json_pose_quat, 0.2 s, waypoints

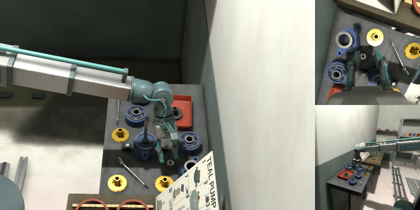R 834 -94 43, 13 -37 -92, -94 -35 0, 39. Base. Camera 745 -977 1252, 3 68 -73, 100 0 4
{"arm": {"position": [0.834, -0.094, 0.043], "rotation": [0.115, 0.804, -0.560, 0.163], "gripper": 0.039}, "base": [0.000, 0.000, 0.000]}

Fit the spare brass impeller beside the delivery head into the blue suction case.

{"arm": {"position": [0.828, -0.141, 0.036], "rotation": [0.124, 0.779, -0.592, 0.166]}}
